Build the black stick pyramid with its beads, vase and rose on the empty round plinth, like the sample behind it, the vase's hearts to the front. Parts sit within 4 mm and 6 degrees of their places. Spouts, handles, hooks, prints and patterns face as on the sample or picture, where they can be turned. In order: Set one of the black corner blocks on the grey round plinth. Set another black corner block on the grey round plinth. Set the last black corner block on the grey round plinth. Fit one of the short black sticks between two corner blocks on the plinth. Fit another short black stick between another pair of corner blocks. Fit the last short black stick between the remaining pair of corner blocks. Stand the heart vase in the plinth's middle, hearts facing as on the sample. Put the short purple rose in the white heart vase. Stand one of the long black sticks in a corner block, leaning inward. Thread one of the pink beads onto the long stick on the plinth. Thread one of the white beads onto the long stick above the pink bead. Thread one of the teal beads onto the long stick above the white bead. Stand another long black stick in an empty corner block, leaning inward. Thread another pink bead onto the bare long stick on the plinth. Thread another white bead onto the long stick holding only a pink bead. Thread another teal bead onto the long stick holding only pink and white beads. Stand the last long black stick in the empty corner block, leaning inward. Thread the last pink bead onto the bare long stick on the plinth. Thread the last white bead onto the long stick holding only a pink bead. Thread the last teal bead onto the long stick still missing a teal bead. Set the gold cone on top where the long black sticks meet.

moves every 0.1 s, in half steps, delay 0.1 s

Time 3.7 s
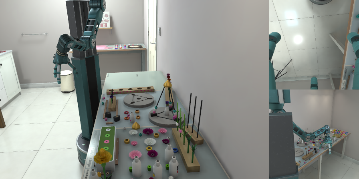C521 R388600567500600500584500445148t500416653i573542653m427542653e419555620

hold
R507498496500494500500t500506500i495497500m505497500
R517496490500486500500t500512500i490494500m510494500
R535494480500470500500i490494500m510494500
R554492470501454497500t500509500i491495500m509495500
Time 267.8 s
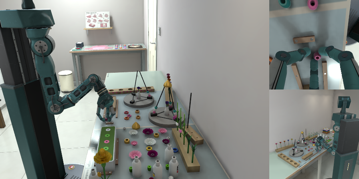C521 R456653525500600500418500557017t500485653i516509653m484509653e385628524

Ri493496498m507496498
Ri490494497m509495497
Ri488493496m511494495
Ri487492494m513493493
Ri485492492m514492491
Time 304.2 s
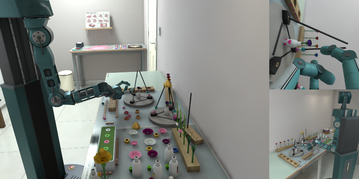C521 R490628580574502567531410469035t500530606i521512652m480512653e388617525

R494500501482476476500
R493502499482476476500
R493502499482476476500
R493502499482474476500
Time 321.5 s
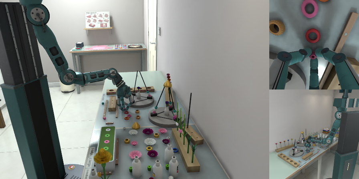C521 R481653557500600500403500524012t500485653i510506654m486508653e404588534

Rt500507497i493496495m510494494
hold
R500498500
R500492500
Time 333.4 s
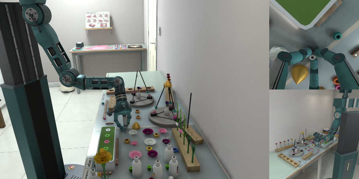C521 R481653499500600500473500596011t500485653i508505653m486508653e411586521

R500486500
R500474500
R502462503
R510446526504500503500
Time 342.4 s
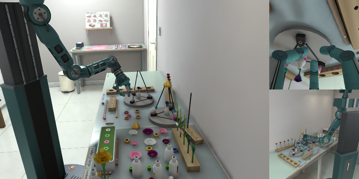C521 R485638577523595522448492585029t500477653i520511653m480511653e409584543

R478506391489484509500
R476506392491484508500
R476506392491482508500
R474506393489484509500
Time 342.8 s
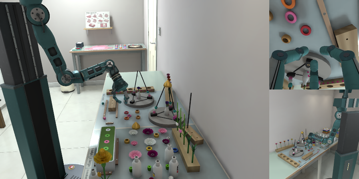C521 R480639553514597518438495578029t500477653i520511653m480511653e401589532

R473506394489484509500
R473506394488484507500
R473504394490484506500
R471502395490484506500
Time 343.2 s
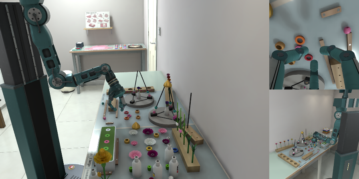C521 R474640530507599511429497570029t500477653i520511653m480511653e393590526

R469502396487484505500
R468506399487484505500
R471512404489484504500
R480518431490486503500
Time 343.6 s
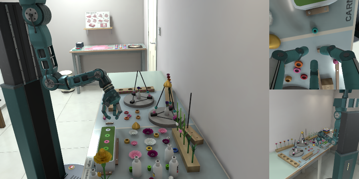C521 R467641507502600504421499561029t500477653i520511653m480511653e387591523

R486520459492490502500
R495514482
hold
R500500500500500500500
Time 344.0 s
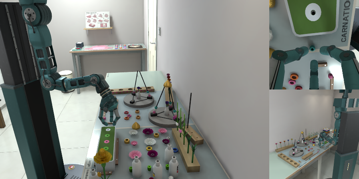C521 R464645499500600500417500556029t500477653i520511653m480511653e385591523

hold
hold
R500514500
R500528500
R500534500
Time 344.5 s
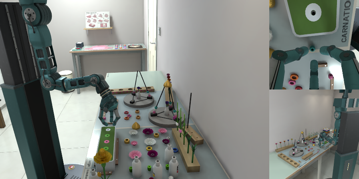C521 R464646499500600500417500556029t500477653i520511653m480511653e385591523

R500532500
R500526500
R500518500
R500508500
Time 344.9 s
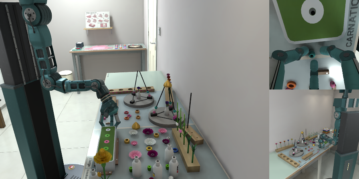C521 R464652499500600500417500556029t500477653i520511653m480511653e385591523

hold
hold
Rt500509500i494497501m507496500
hold
Ri494497501m507496500
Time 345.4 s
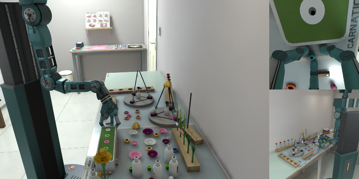C521 R464653499500600500417500556027t500479653i519511653m481511653e385591523

Ri494497500m505497499
Rt500504498i494497500m507496498
Rt500506497i494496500m510494496
Rt500507496i493496499m511493495
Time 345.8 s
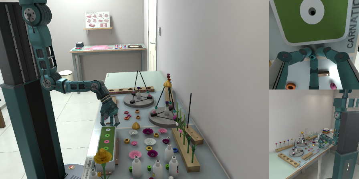C521 R464653499500600500417500556015t500484653i512507654m485509654e385591523

Rt500509496i491495497m513493494
Rt500510495i492495495m512493493
Rt500511495i496498496
hold
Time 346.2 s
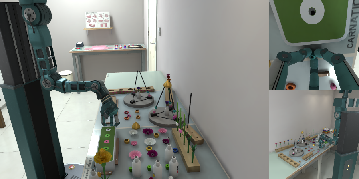C521 R464653499500600500417500556010t500485653i508504654m486508654e385591523

hold
R500494500
R500486500
R500474500
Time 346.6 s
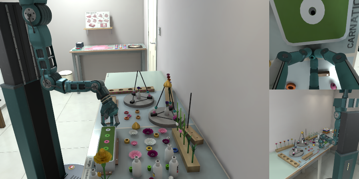C521 R464653499500600500417500556010t500485653i508505652m486508653e385591523

R503462505501500502500
R515450523503504505500
R530442545507508508500
R543444565509510509500
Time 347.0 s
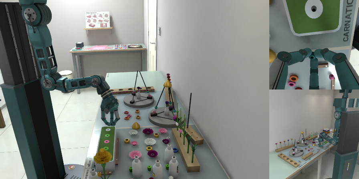C521 R465645501499600501418498557010t500485653i508505652m486508653e387591523

R549450576509512509500
R548454581508512509500
R546454582508512509500
R544452583509512509500
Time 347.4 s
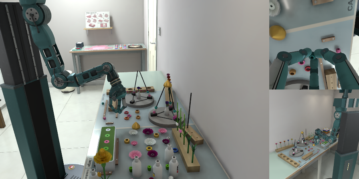C521 R475634517493599508424490564010t500485653i508505652m486508653e401589524

R543450581509512509500
R542450579509512509500
R542448579507512508500
R542448582507512508500
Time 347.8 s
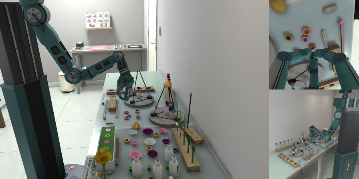C521 R484623535488598515431481570010t500485653i508505652m486508653e417584529

R540448583507514505500
R537448582507514505500
R535448583506514506500
R534446582506514506500
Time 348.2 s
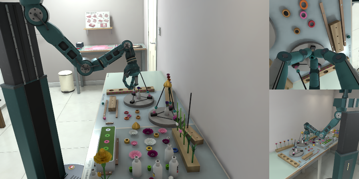C521 R493612553485597521439475575010t500485653i508505652m486508653e431575538

R534446582506514503500
R532444581506514503500
R532442581506514503500
R527446581505514504500
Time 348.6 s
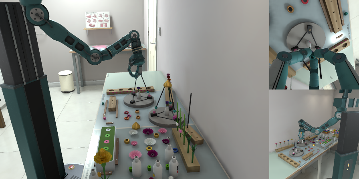C521 R500600571484595526448469580010t500485653i508505652m486508653e443562547

R523454577504514503500
R513472559503512501500
R502490540503510501500
R499498519
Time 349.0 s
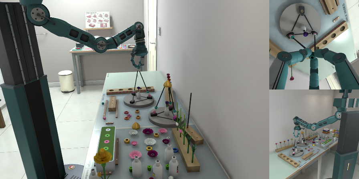C521 R505590587485594530457466584010t500485653i508505652m486508653e449548557

hold
R500500500
hold
R498502501
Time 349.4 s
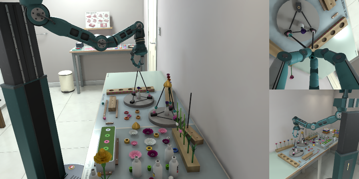C521 R505590590485594531460465585010t500485653i508505652m486508653e450547558

R499510503
R498518505
R498522508
R499524510
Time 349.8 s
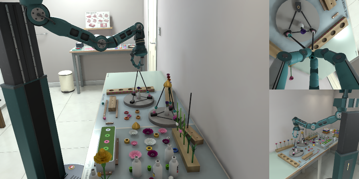C521 R505592591485594531460465585010t500485653i508505652m486508653e449547558

R498522508
R498516505
R497512504
R496514505
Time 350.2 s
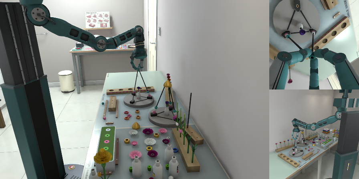C521 R505597593485594531460465585010t500485653i508505652m486508653e448548559

R496526509500502496500
R493538513499504489500
R489540513499506482500
R489536513498508476500
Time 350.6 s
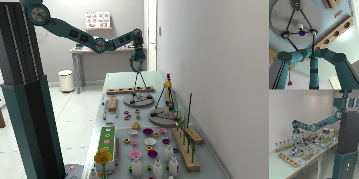C521 R504602594489594531460467585010t500485653i508505652m486508653e446551559

R490534510496508472500
R490534510496508472500
R490534510497508474500
R491534512499508473500
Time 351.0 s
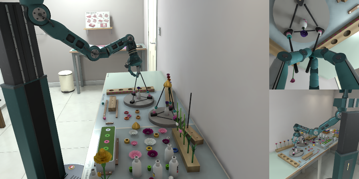C521 R502610597509595529459477588010t500485653i508504652m486508653e436562559

R491534512499508473500t500502500i503502502m503498499
R489538513497508474500i505503503m505497498
R487552519497506479500t500504500i507504504m506496497
R487568521498504485500t500506498i503502501m508495495
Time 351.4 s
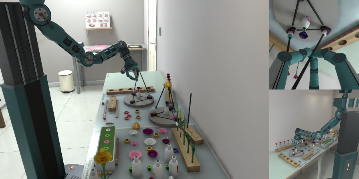C521 R501617600530592526461487591012t500484654i509505653m486508654e426570559

R488576523t500501499i499499499m501499499
R488574523501502497500t500499499m497501501
R491554517t500496500i496497498m494503503
R494530510
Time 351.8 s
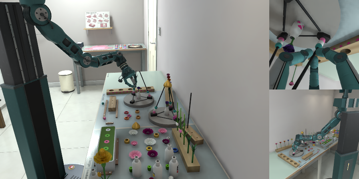C521 R498633605537590525462490592007t500488652i511506653m491505651e423571562

R496518505t500499500i506503504
R498512501t500501500i512507507m500500501
Rm501499500
hold
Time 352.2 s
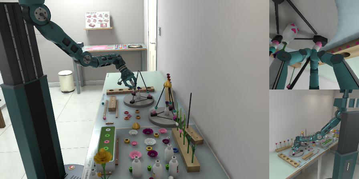C521 R497636606538589525463490592004t500485652i500500647m486508653e423570563

R503502501500500500500
hold
R501506502i513507507
Ri513508507
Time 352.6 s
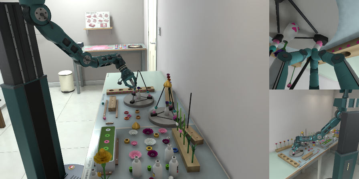C521 R498635606538589525463490592004t500486652i502501648m487507653e422571563

hold
hold
hold
Rt500497500i514508505m497501499
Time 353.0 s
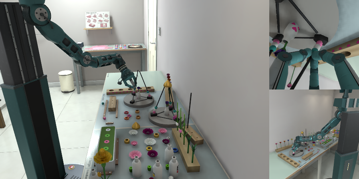C521 R498635606539589525463490592004t500486652i503502648m488507653e422571563

Rt500493500i520511505m494503499
Ri523513506
Ri524514507
Ri524514508
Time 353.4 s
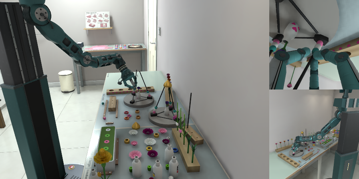C521 R498635606539589525463490592014t500480652i507504646m484509652e423570563

Ri525514509
Ri525515509
Ri526515510
Ri502501502
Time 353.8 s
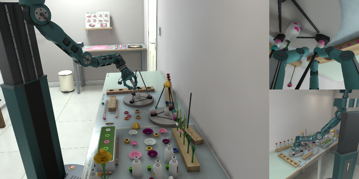C521 R497636606538589525463490592029t500479652i524514653m482510652e423570563

Ri488493498
Ri485491496
Ri490494497
hold
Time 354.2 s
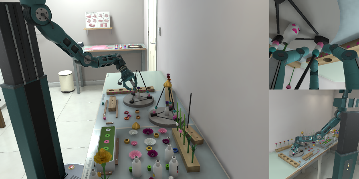C521 R497636606538589525463490592029t500479652i523513654m482510652e423570563

hold
R502500499
hold
hold
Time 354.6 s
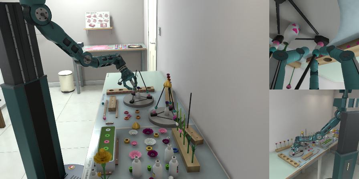C521 R498636606538589525463490592026t500479652i519511652m482510652e423570563

hold
R499482494
R499462489
R499446482
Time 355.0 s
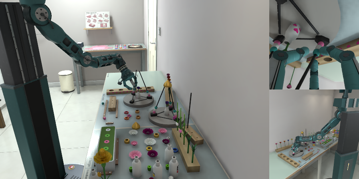C521 R498634606538589525463490592026t500479652i519511652m482510652e422571562

R500438479
R499434478
R500432479
R501432481
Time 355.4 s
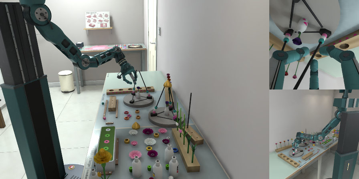C521 R497621601538589525463490592026t500479652i519511652m482510652e420574559

R503438480
R504460482
R503484485
R503498489
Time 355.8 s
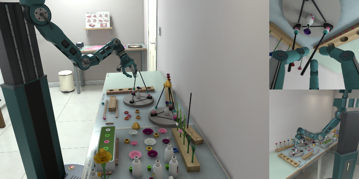C521 R498609597538589525462490592026t500479652i519511652m482510652e421574557

R504502491
R503504494
R503502494
hold
